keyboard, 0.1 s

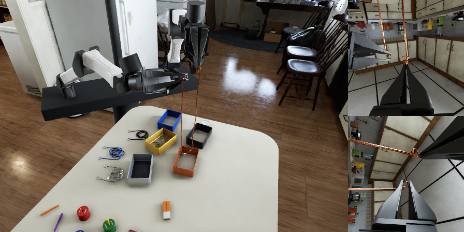R 34 289 586, 66 -42 -63, -12 -88 46, 13. L 78 276 635, 5 7 -100, 100 4 5, 2. Camera 679, 1 59 81, 100 -2 0

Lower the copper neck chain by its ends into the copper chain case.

R> x10 L> x2
